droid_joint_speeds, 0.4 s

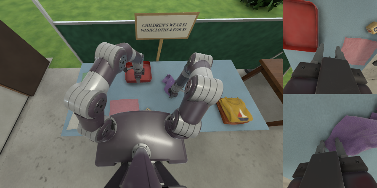R joints 19 37 55 82 9 3 -105, 368 -292 14, 5 -1 -100, 98 -21 5, 36. L joints -25 23 45 71 0 41 -67, 446 7 183, 0 0 -100, -100 4 0, 40. Torso joints 753. Base. Camera 1 -2 847, 42 -1 -91, -3 -100 0

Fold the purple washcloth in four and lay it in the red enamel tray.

[-0.01, 0.19, -0.30, 0.07, -0.38, 0.19, 0.40, 0.62, 0.00, 0.00, 0.00, 0.00, 0.00, 0.00, 0.00, 0.58, 0.000, 0.000, 0.000, 0.000]
